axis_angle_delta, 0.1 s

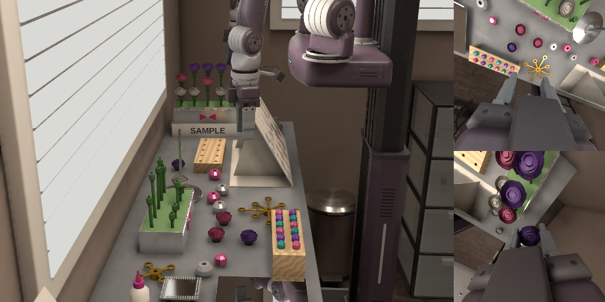R 339 -507 252, 11 13 -99, 71 -70 -2, 41. L 269 358 269, -1 -1 -100, 25 -97 0, 51. Base. Camera 236 1750 741, 5 -93 -35, -100 -6 0

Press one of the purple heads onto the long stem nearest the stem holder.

right position: -0.6 1.2 1.2; rotation: -0.01 0.16 -0.99 9.6; gripper: 3.1
left position: 0.0 0.0 0.0
base: 0.0 0.0 0.0
